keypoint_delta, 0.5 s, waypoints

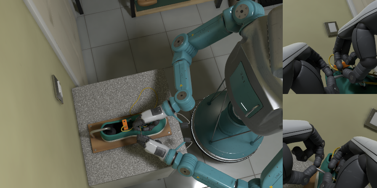R -24 1297 277, -46 78 -42, -85 -52 -4, 3, tips 18 34 106, 18 60 108, 6 43 74. L -25 1299 254, -60 57 56, 69 72 1, 0, tips 18 -38 106, 19 -52 108, 6 -45 63. Base. Camera 1400, -1 95 32, 100 2 0

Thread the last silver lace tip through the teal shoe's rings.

R499509492497500501491494501t500500500i500500500m500500499 L500500500503503500497497500t501495498i501505496m500500500
